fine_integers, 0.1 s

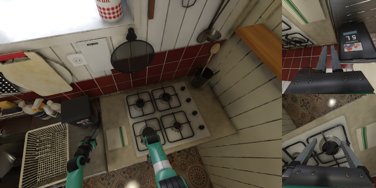R 335 -23 124, 0 0 -100, 0 100 0, 80. L 326 327 181, 69 17 -71, -29 96 -5, 12. Base. Camera 261 15 975, 44 11 -89, 23 -97 0
33545,-2279,12401,2,-31410,-18,8000,32613,32733,18121,-3721,23293,803,1151,0,0,0

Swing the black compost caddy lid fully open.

33553,-2276,12402,6,-31421,1,8000,31360,38683,21276,-4998,21806,2103,1151,0,1,0
